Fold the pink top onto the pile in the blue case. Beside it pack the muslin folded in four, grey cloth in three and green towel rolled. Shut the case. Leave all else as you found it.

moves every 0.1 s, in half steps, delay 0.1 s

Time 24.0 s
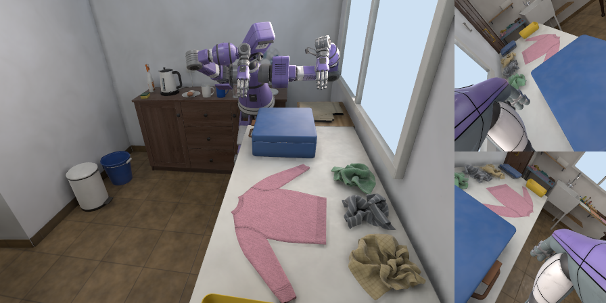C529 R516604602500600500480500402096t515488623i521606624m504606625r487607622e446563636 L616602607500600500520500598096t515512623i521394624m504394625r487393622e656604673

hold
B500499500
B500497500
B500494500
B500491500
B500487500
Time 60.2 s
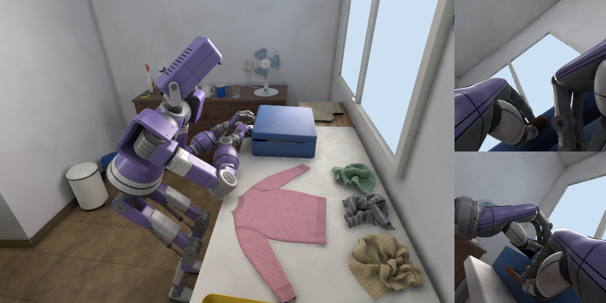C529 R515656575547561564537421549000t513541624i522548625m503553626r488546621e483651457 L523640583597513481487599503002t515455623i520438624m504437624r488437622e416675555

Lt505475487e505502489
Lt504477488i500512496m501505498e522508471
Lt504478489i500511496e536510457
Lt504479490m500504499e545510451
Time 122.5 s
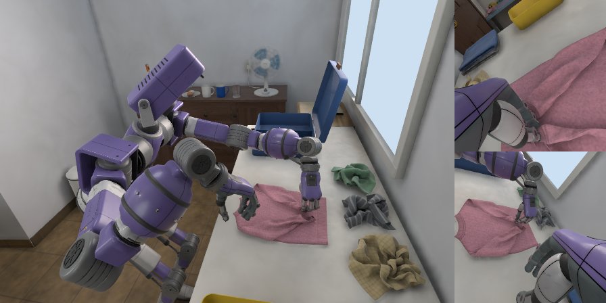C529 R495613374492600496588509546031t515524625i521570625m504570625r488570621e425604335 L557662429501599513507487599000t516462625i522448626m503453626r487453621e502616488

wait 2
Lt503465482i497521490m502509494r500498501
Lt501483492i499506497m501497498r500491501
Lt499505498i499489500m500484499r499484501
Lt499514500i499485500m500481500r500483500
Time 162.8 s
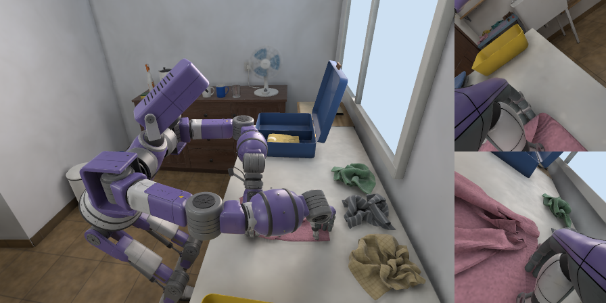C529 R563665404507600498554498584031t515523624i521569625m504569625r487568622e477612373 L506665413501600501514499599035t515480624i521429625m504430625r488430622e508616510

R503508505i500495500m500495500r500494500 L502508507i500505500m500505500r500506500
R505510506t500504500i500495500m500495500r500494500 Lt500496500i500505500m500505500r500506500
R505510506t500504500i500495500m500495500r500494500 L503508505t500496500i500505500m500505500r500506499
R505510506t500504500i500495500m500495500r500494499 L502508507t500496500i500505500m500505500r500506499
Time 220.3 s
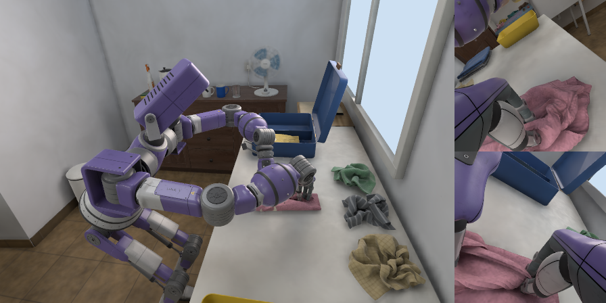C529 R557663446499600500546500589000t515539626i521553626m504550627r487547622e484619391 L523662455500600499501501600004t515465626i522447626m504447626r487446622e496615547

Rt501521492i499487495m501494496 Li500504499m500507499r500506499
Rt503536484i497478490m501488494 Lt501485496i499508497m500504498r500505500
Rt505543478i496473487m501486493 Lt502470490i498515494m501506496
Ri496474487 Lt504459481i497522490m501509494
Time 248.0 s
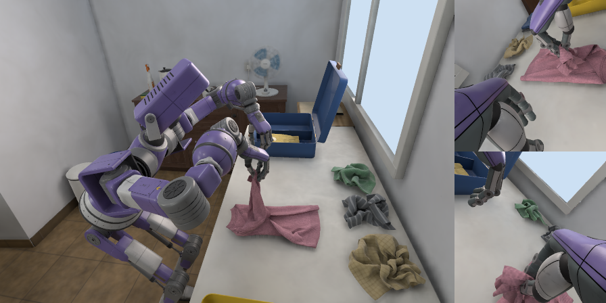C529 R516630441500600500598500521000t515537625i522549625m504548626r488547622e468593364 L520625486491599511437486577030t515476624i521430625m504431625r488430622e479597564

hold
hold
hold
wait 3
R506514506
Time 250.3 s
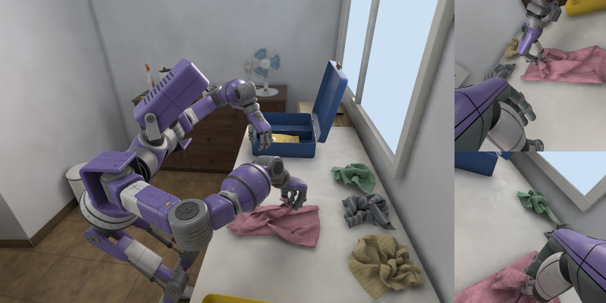C529 R545654423500600500590500543000t515537624i522550625m504548626r488547622e468610361 L520625486491599511437486577030t515476624i521430625m504431625r488430622e479597564

R509518465500494500500
R503510482
R502504494
hold
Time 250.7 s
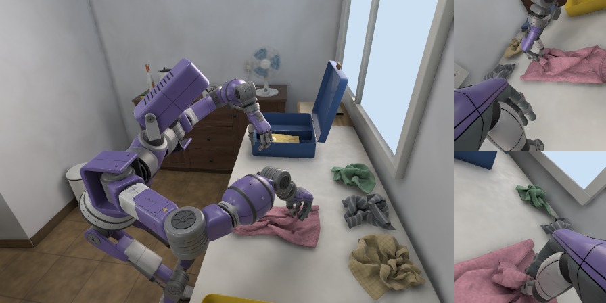C529 R547658417500600500589500546000t515537624i522550625m504548626r488547622e467612359 L520625486491599511437486577030t515476624i521430625m504431625r488430622e479597564

hold
hold
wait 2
R503508499
R507518498
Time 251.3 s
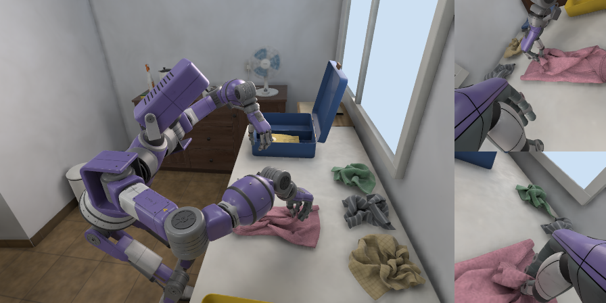C529 R547658417500600500589500546000t515537624i522550625m504548626r488547622e467612359 L520625486491599511437486577030t515476624i521430625m504431625r488430622e479597564

R509522497497500501500
R509520497
hold
hold
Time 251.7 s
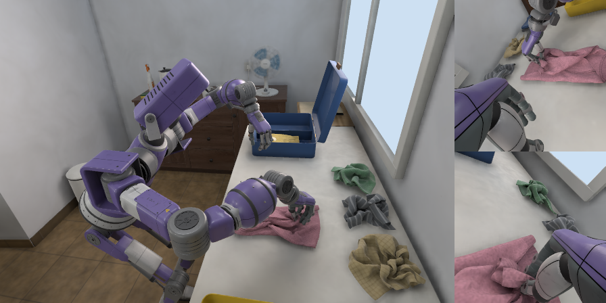C529 R549662417500600499589501546000t515537624i522550625m504548626r488547622e468614360 L520625486491599511437486577030t515476624i521430625m504431625r488430622e479597564

R500500500
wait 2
Rt505536481i497478488
Rt503526488i498487494m500496496r499506501
Rt501504497i499505499m499512500r499514501
Rt500488500i499516501m500519500r500517500
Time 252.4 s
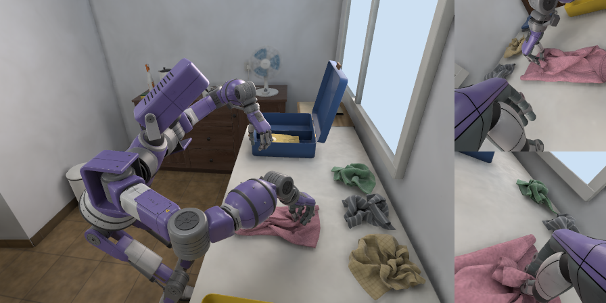C529 R549662417500600499589501546000t515539624i523551626m504550625r487550622e468614360 L520625486491599511437486577030t515476624i521430625m504431625r488430622e479597564

Rt500484501i499518500r500516500
Rt500485502i499515500m500511500r501511499
Rt500494500i500506499
Rt500499500m500502500
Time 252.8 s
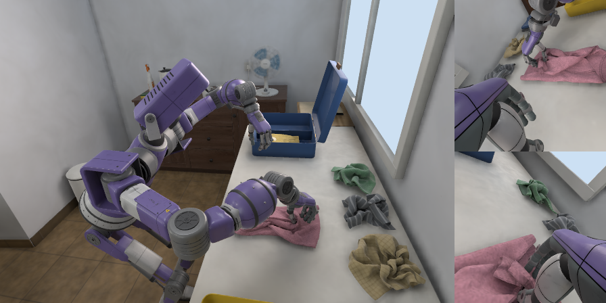C529 R549662417500600499589501546030t515524625i521570626m504569625r487569622e468614360 L520625486491599511437486577030t515476624i521430625m504431625r488430622e479597564

Ri500499500
hold
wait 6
R503478499502498501500
R503458497502496501500e502476501
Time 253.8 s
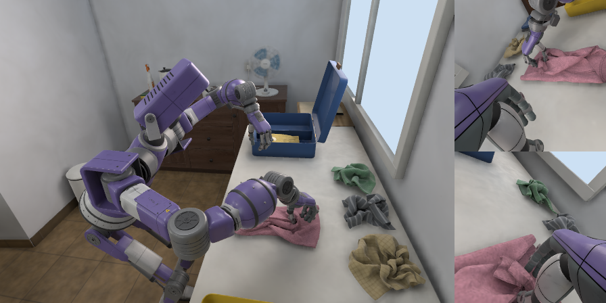C529 R549661417500600500589501546030t515524624i521569625m504570625r488570621e468614360 L520625486491599511437486577030t515476624i521430625m504431625r488430622e479597564

R502442492501492498500
R500444487500488500500
R498456480502480501500
R493472477502474501500
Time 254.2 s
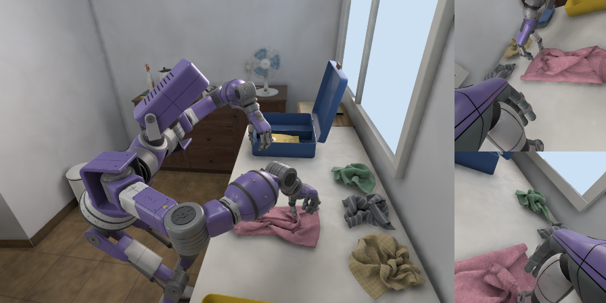C529 R549650414500600500584500554030t515524624i521569625m504570625r488570621e468609360 L520625487491599511437486577030t515476624i521430625m504431625r488430622e479597564

R488484471500472500500
R485488468500472500500
R481490461500472500500
R475492452500472500500
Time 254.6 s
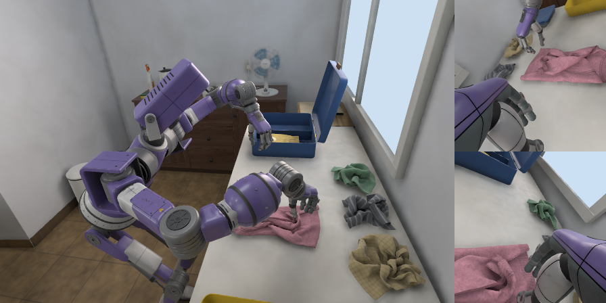C529 R546647407500600501571500570030t515524624i521569625m504570625r488570621e465611357 L520625487491599511437486577030t515476624i521430625m504431625r488430622e479597564

R470494449500472500500
R469496446500474500500e477502478
R471498451500478500500e481500481
R478498464500484500500e482498484
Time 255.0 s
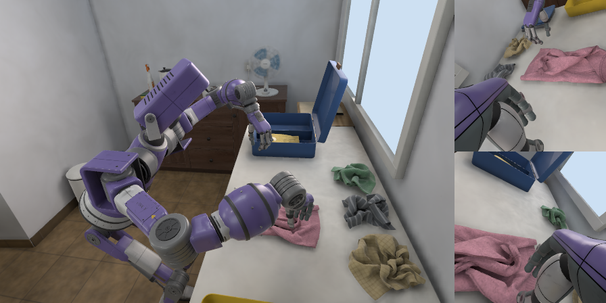C529 R540645397500600501557499582030t515524624i521569625m504570625r488570621e460611352 L520625486491599511437486577030t515476624i521430625m504431625r488430622e479597564

R486502479499490502500e490498491
Re498502499
R500498500
hold
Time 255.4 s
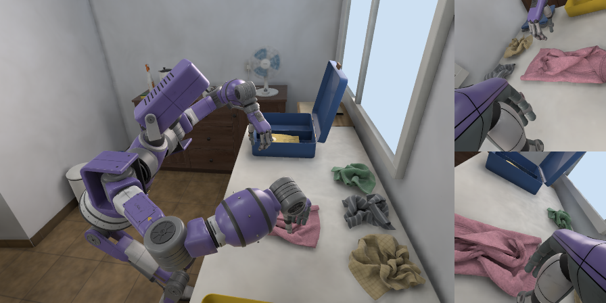C529 R538645394500600501553500585030t515524624i521569625m504570625r488570621e459612351 L520625486491599511437486577030t515476624i521430625m504431625r488430622e479597564

Rt500497500i500503500m500502500r500502500
R496502499506500495500m500503500r500503500
R491504501511500493500
R485510500514502490500
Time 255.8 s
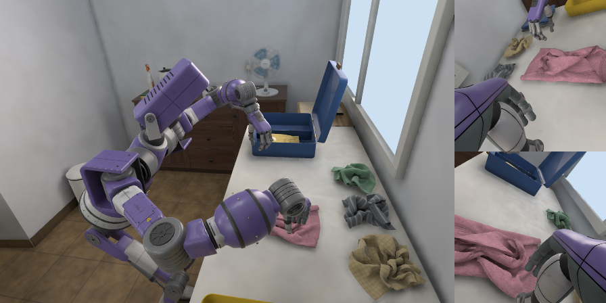C529 R537646394502600504553495584036t515522624i521572625m504572625r488573621e457613350 L520625486491599511437486577030t515476624i521430625m504431625r488430622e479597564

R485516502516502488500
R487522502518500489500
R491528503518500489500
R492534504519500487500
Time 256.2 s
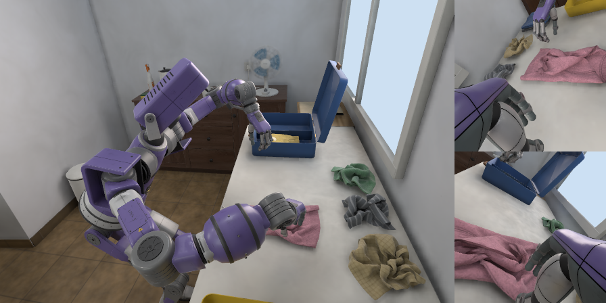C529 R535649395509599514553483583036t515521624i521572625m504573625r488573621e452617346 L520625486491599511437486577030t515476624i521430625m504431625r488430622e479597564

R492538504519500487500
R497542503518500491500
R499548504513500492500e485528495
R503544505
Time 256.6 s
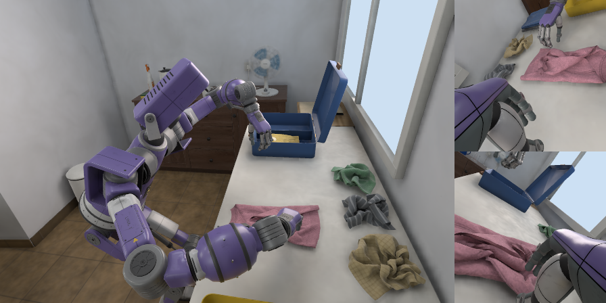C529 R534659396518594527551467580036t515521624i521572625m504573625r488573621e445626344 L520625486491599511437486577030t515476624i521430625m504431625r488430622e479597564

R503538505503500499500
R503520505
hold
hold
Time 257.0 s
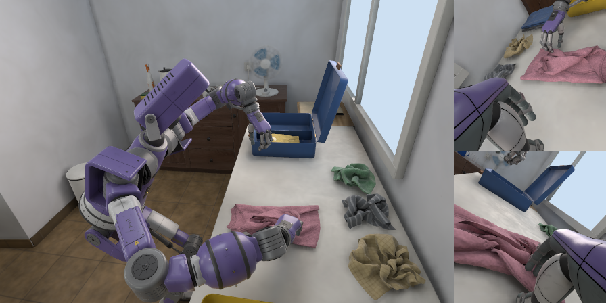C529 R535663397519594528551466579035t515522624i521572625m504573625r488573621e445628344 L520625486491599511437486577030t515476624i521430625m504431625r488430622e479597564

Rt500501500i500499500m500498500
R501506504t500505500i500495500m500495500r500496500
R503506505i500495500m500495500
R503504505t500504500i500495500m500495500r500496500
R503504505t500503500i500495500m500495500r500496500
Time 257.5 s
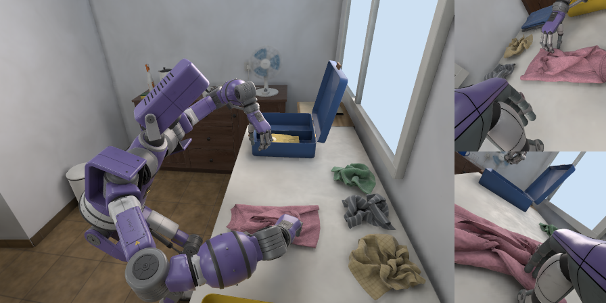C529 R535664398518594528551466579025t515527624i521567625m504567625r488569621e446629344 L520625486491599511437486577030t515476624i521430625m504431625r488430622e479597564

Rt500503500i500495500m500495500r500496500
R501502504i500494500m500494500r500496500
R503502505t500503501i500494500m500494500r500496500
R503502505i500494500m500494500r500496500
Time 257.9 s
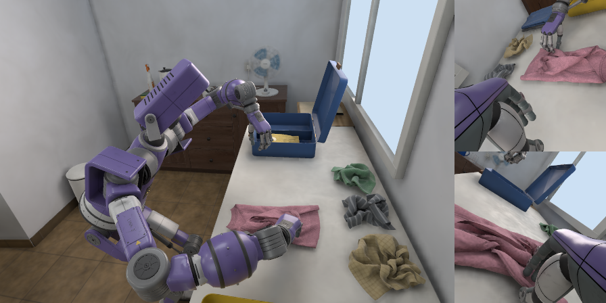C529 R535664399518594529551466579014t515531624i521560626m504560626r488564621e446629345 L520625486491599511437486577030t515476624i521430625m504431625r488430622e479597564

R503502503t500503501i500494500m500494500r500496500
R501502504t500505500i500494500m500494500r500496500
R503502505t500506500i500494500m500494500r500496500
Rt500506500i500493499m500494500r500496500
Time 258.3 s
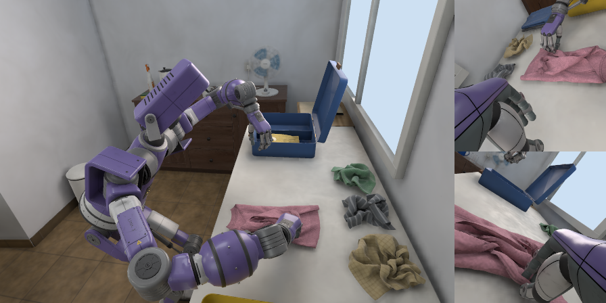C529 R536664400518594528551466579002t515536625i521554626m504553626r488559621e447629345 L520625486491599511437486577030t515476624i521430625m504431625r488430622e479597564

R501500503t500506499i500493498m500494499r500496500
R501502503t500507499r500496500
Rt501518494i499489496m501494497r500491500
Rt503531487i497482492m501491495r500492500
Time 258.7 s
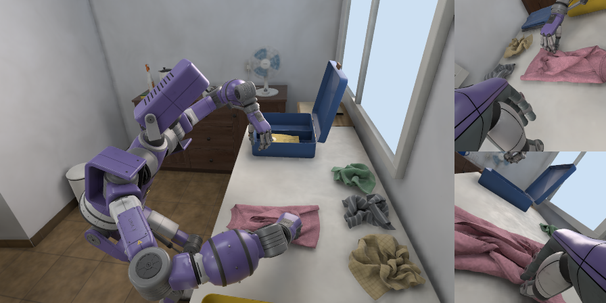C529 R536664400518594528551466579000t515537626i522552626m504550626r488553622e447629345 L520625486491599511437486577030t515476624i521430625m504431625r488430622e479597564

Rt505540479i496475488m501487493
Rt505540479
hold
R502496501499498502500
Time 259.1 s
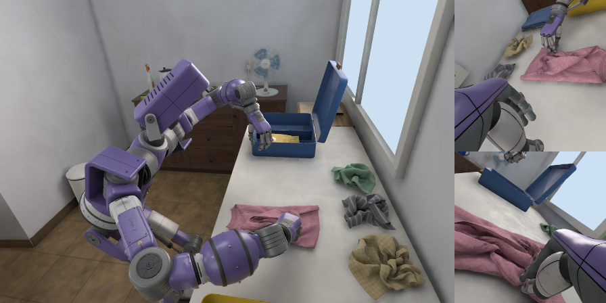C529 R536664400518594528551466579000t515539625i522548625m507550627r488547621e447629345 L520625486491599511437486577030t515476624i521430625m504431625r488430622e479597564

R504484501492498506500m498487492
R510470503485496508500
R512464508479494512500
R515464513476492516500t507539479m502487493
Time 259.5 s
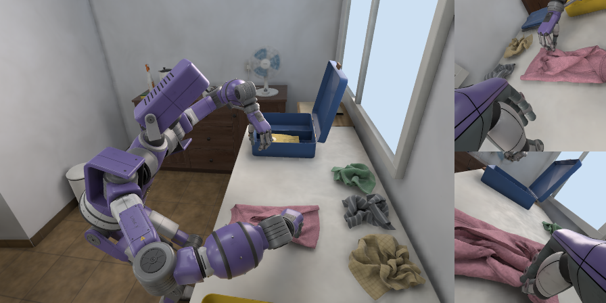C529 R537659400512597520550476583000t513539625i522548625m502550626r488547621e452624347 L520625486491599511437486577030t515476624i521430625m504431625r488430622e479597564

R519468519474492515500
R519476521475492513500
R516484522477494512500
R511490518485496508500
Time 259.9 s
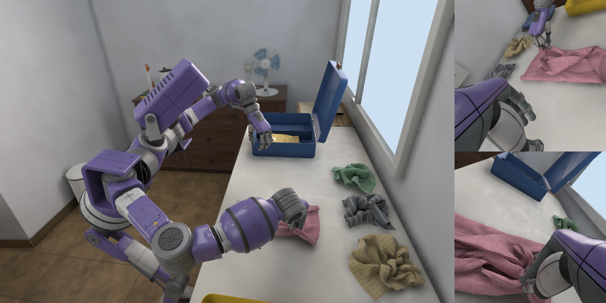C529 R541654404501600504547496588000t513540625i522547625m503550626r488547621e463617355 L520625486491599511437486577030t515476624i521430625m504431625r488430622e479597564

R505496510492498504500
hold
hold
hold
hold
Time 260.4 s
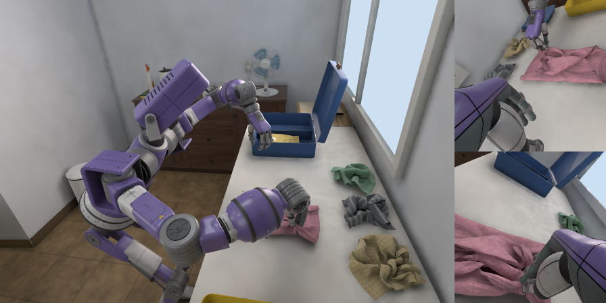C529 R541654405500600500546500589000t513540625i522548625m503550627r488547621e465616357 L520625486491599511437486577030t515476624i521430625m504431625r488430622e479597564

hold
R503500503498494499500
R504500508497488501500
R507500513496484501500
R508500513493484502500m502486492e523488526
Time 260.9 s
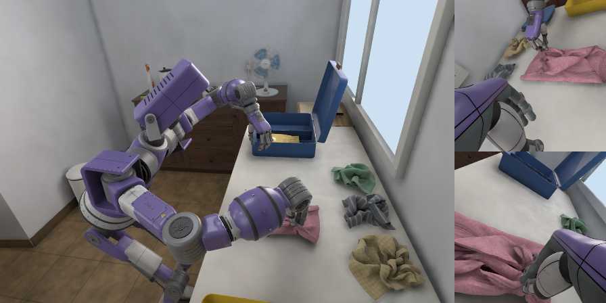C529 R542654406499600499540502592000t513540625i522548625m503550627r488547621e467615359 L520625486491599511437486577030t515476624i521430625m504431625r488430622e479597564

R508500513493482502500e525486529
R507500513493482502500t507538480
R504502514493482502500
R506500514494482500500
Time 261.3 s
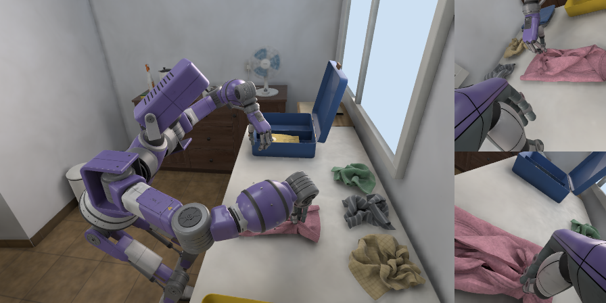C529 R543654409498600493527507596000t512541624i522547625m503551627r488547621e472613365 L520625486491599511437486577030t515476624i521430625m504431625r488430622e479597564

R504502514494482500500
R503504516491482501500
R503510516491482501500
R503514516489482501500
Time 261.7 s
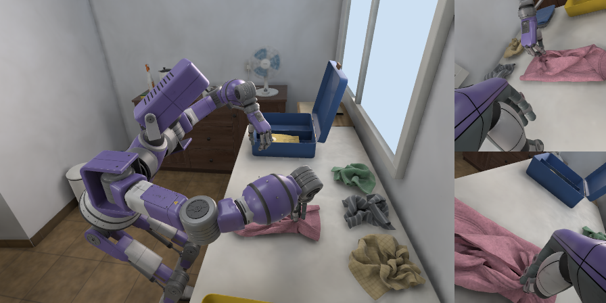C529 R544655412499599488515512598000t512541624i522547624m503551627r488547621e476612371 L520625486491599511437486577030t515476624i521430625m504431625r488430622e479597564

R503518516489484501500
R503520516489484501500
R502518513491486501500
R501514509494490500500
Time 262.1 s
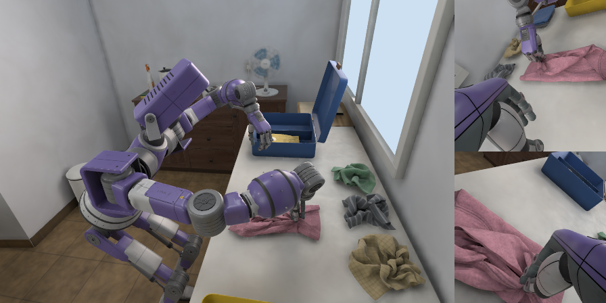C529 R545659414500598480503520598000t512542624i522547624m503551627r488547621e479613377 L520625486491599511437486577030t515476624i521430625m504431625r488430622e479597564

R501508504498494499500
hold
hold
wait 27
R499502496502504501500
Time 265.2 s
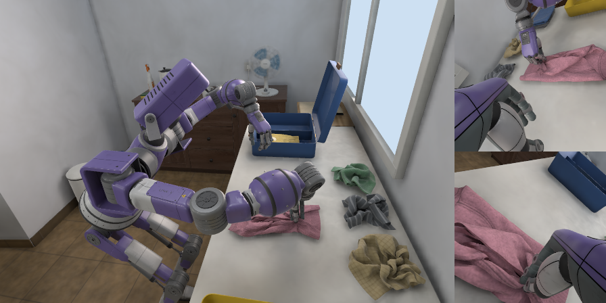C529 R545660415500598480501520598000t512542624i522547624m503551627r488547621e479613378 L520625486491599511437486577030t515476624i521430625m504431625r488430622e479597564

R499504489506508500500
R499506483511512499500
R498508480511514499500
R497508482510514501500
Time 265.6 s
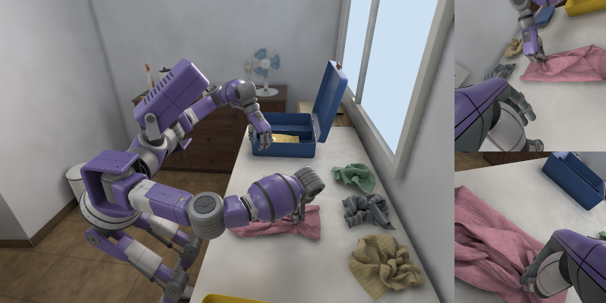C529 R544661413499599485507515599000t512542624i522547624m503551627r488547621e478614375 L520625486491599511437486577030t515476624i521430625m504431625r488430622e479597564

R498504487508510500500
R498502493504506499500
hold
hold
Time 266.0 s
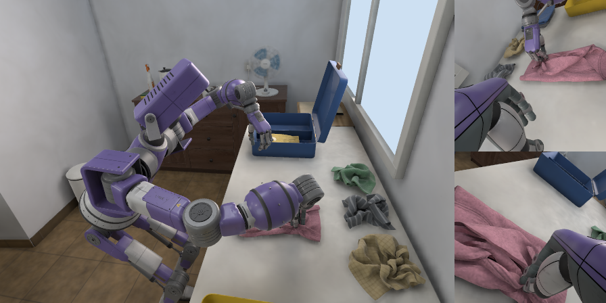C529 R544661411499599489513511599000t512542624i522547624m503551627r488547621e475616371 L520625486491599511437486577030t515476624i521430625m504431625r488430622e479597564

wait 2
R502502501t507534483i497482491m502487493r500501500
R501502503t505518492i499495497m501497496r499507501
R501500504t503496498i500511501m501511499r499517502
R500500506t503487500i500517502m501512500r500513500
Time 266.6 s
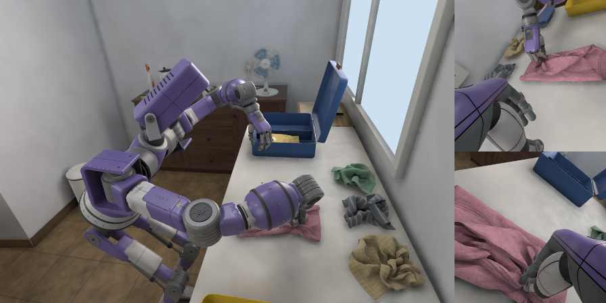C529 R544662411499599489513511599000t511542623i522550625m503555626r487555622e476616371 L520625486491599511437486577030t515476624i521430625m504431625r488430622e479597564

R502500507t505485501i499518501m501512499r501508499
R502500507t502488501i499512499m501506499r501505499
R501500504502500501500t500496500i500504499m500502499r500504500
R501500504i500499500
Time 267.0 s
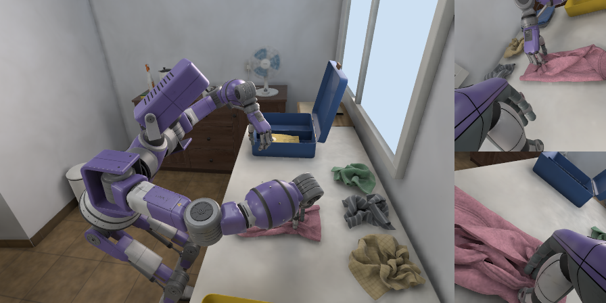C529 R544661413499599490513511599024t515527624i521567625m504566625r488565622e476617372 L520625486491599511437486577030t515476624i521430625m504431625r488430622e479597564

Rt500501500
Rt500505500i500501500r500497500
Rt501509499i500499499m500499500r500496500
Rt501512497i500496498m500497499
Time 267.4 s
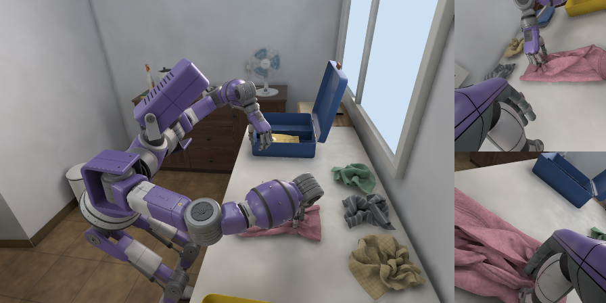C529 R544662413498599490513510599019t515532624i521566625m504565625r488563622e476617372 L520625486491599511437486577030t515476624i521430625m504431625r488430622e479597564

Rt500507498i500496499r500498500
Rt500501500i500499500m500499500
R500486500500502500500t500497501i500502501m500501501r500501500e501488498 L499500497t500505500i500495500m500495500r500495500
R501464503500506500500t500491502i500506501m500505501r500506500e499474496 L495500494
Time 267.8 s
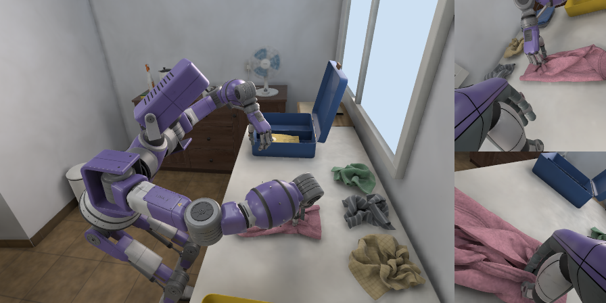C529 R544661413498599490514510599012t516537623i521563624m504564625r488562622e476616372 L520625486491599511437486577032t515477624i521429625m504429625r488429622e479597564

R499442502498514499500t499485502i500509501m500509501r500510500 L491500489501498498500
R498430499498520499500t499485501i500509500m500509500r500510500 L486502483
R490426491500526500500i500506500m500506500r500508500 L482502476500498500500
R476438476502528501500t500495500r500504500 L480504471
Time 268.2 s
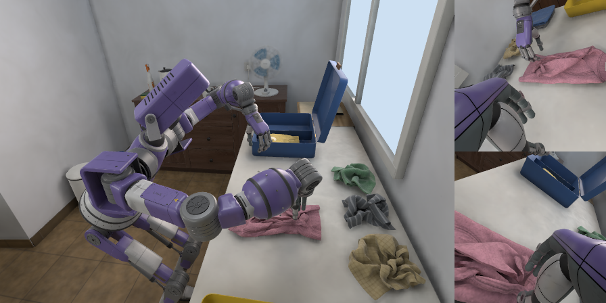C529 R544647413497599489527511596037t515521624i521573625m504573625r488573622e474609369 L518626483492599511436486576040t515480624i521426625m504426625r488425622e480597563

R459448462503530499500 L477504466500498500500
R446454452503532499500 L474502463e514484481
R439460447502530501500 L474502463500496500500e514482481
R434466448500530500500 L475504465e515484479
